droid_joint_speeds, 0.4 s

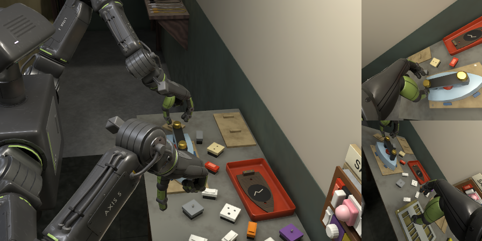R joints 129 78 -95 120 108 -78 11, 378 -275 213, 0 0 -100, 82 57 0, 68, tips 15 5 125, 24 88 126, 6 88 126, -10 40 66, -21 39 59. L joints 147 23 -133 122 91 -62 104, 438 118 140, 0 1 -100, -95 -30 -1, 36, tips 15 -21 124, 24 -73 125, 6 -73 126, -10 -41 66, -21 -39 59. Torso joints 270. Base. Camera 271 -856 782, 15 82 -55, 99 -16 3

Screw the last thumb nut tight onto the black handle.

[0.00, -0.01, 0.00, 0.00, 0.00, 0.00, 0.01, 0.29, 0.000, 0.000, 0.000, 0.000, 0.000, 0.000, 0.000, 0.000, 0.000, 0.000, 0.000, 0.000, 0.000, 0.000, 0.000, -0.38, -0.42, 0.25, -0.66, 0.66, -1.07, 1.28, 0.62, 0.000, 0.000, 0.000, 0.000, 0.000, 0.000, 0.000, 0.000, 0.000, 0.000, 0.000, 0.000, 0.000, 0.000, 0.000, 0.000, 0.000, 0.000, 0.000]
